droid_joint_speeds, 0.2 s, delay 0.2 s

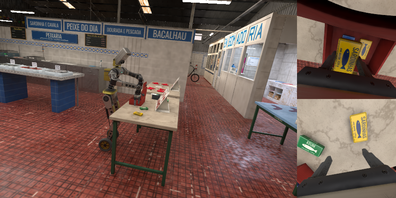R joints 59 70 -69 89 80 -82 34, 433 -426 110, -1 0 -100, -28 -96 0, 94. L joints 73 17 -85 98 74 -92 75, 396 7 135, 0 0 -100, -10 -100 0, 59. Torso joints 445. Base. Camera 711 -2341 711, -7 96 -26, 99 10 10

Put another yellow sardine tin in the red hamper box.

[0.14, -0.29, 0.06, -0.91, -0.03, -0.08, -0.56, 0.14, 0.00, 0.00, 0.00, 0.00, 0.00, 0.00, 0.00, 0.55, 0.000, 0.000, 0.000, 0.00]
